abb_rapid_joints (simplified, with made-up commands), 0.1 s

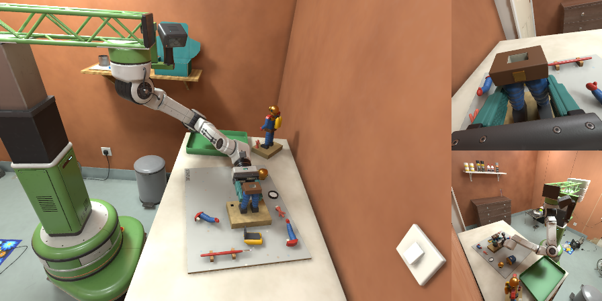R joints -48 53 101 119 100 29 28, 758 -310 104, 7 -95 -29, -100 -8 0, 62. Torso joints 435. Base. Camera 568 -935 699, 12 84 -53, 99 -10 6
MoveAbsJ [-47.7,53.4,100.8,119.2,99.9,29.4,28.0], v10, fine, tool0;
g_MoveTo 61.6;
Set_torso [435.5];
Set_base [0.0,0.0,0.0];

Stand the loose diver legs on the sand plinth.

MoveAbsJ [-47.7,53.3,101.0,118.6,99.0,29.2,29.1], v40, fine, tool0;
g_MoveTo 51.6;
Set_base [0.1,-0.1,0.0];
